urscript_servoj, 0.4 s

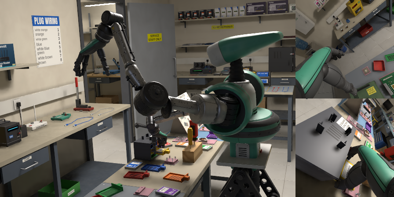R joints 62 36 -75 51 39 -89 113, 554 -429 67, -2 0 -100, -7 -100 0, 75, tips 15 1 124, 24 90 125, 6 90 125, -10 43 56, -22 42 51. L joints 105 48 -45 78 69 -113 19, 482 330 624, 0 0 -100, -100 1 0, 96, tips 15 12 123, 21 -106 124, 4 -106 125, -13 -107 122, -28 -104 102. Torso joints 406. Base. Camera -270 1522 763, 40 -90 -18, -91 -40 -6
servoj([1.0860, 0.6325, -1.3014, 0.8899, 0.6735, -1.5490, 1.9709]) # right
rq_move(57) # right
set_thumb([0.015, 0.001, 0.124]) # right
set_index([0.024, 0.090, 0.125]) # right
set_middle([0.006, 0.090, 0.125]) # right
set_ring([-0.010, 0.043, 0.056]) # right
set_little([-0.022, 0.042, 0.051]) # right
servoj([1.8405, 0.8357, -0.7864, 1.3566, 1.1975, -1.9726, 0.3390]) # left
rq_move(0) # left
set_thumb([0.015, 0.012, 0.123]) # left
set_index([0.021, -0.106, 0.124]) # left
set_middle([0.004, -0.106, 0.125]) # left
set_ring([-0.013, -0.107, 0.122]) # left
set_little([-0.028, -0.104, 0.102]) # left
set_torso([0.406])
set_base([0.000, 0.000, 0.0000])

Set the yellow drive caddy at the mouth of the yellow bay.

servoj([1.0866, 0.6384, -1.3004, 0.9000, 0.6744, -1.5533, 1.9714]) # right
rq_move(41) # right
set_thumb([0.015, -0.001, 0.124]) # right
set_index([0.024, 0.093, 0.125]) # right
set_middle([0.006, 0.094, 0.125]) # right
set_ring([-0.010, 0.042, 0.058]) # right
set_little([-0.022, 0.041, 0.052]) # right
set_base([0.000, 0.000, 0.0002])
